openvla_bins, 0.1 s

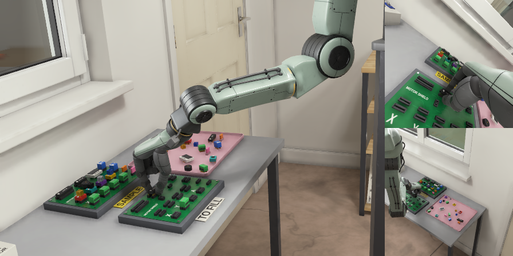R -97 149 1254, 3 93 36, -87 -15 46, 1, tips 20 42 148, 22 70 150, 8 54 76, -13 51 68. Camera 576, -9 -94 -32

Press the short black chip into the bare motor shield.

127 125 127 128 128 128 0 128 128 128 128 128 128 128 128 128 128 128 128
